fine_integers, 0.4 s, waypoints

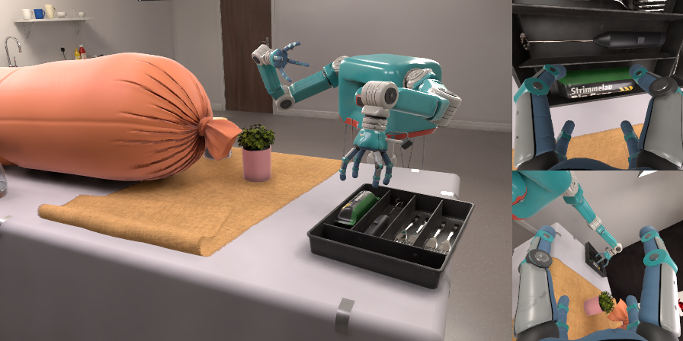R 390 -85 323, -28 96 -7, 92 29 25, 126, tips 0 -73 123, 72 0 123, 0 72 123, -72 0 123. L 523 657 106, 21 12 -97, 14 98 15, 104, tips 0 59 123, 59 0 123, 0 -59 123, -59 0 123. Camera 1124 1551 516, -30 -89 -34, -94 33 -3
39035,-8485,32293,-8760,-15446,-11522,12610,0,-7254,12323,7236,0,12329,0,7236,12329,-7236,0,12329,52337,65709,10556,2268,29229,2020,10413,0,5888,12300,5861,0,12334,0,-5865,12330,-5861,0,12311

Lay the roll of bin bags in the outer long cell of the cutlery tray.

38989,-8474,32347,-8757,-15457,-11531,12610,0,-7253,12323,7235,0,12329,0,7235,12329,-7235,0,12329,48097,62389,16768,1946,27704,3856,10482,0,5896,12279,5973,0,12308,0,-5980,12298,-5927,0,12299
